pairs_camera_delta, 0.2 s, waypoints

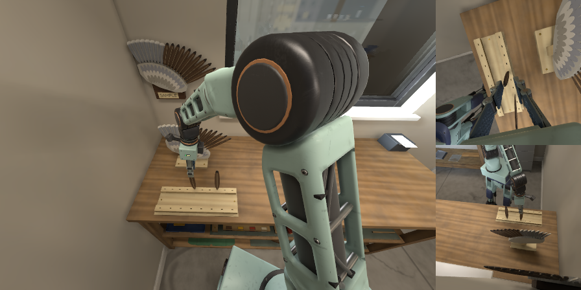R -118 111 649, -9 71 70, 2 -70 71, 30. Base. Head 24 45. Camera 737, 0 -71 -71

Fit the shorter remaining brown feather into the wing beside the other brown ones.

position x=+0 y=+5 z=+4 rotation rx=+0.1 ry=-0.2 rz=+0.1 | base forward=+0 left=+0 turn_left=+0.0
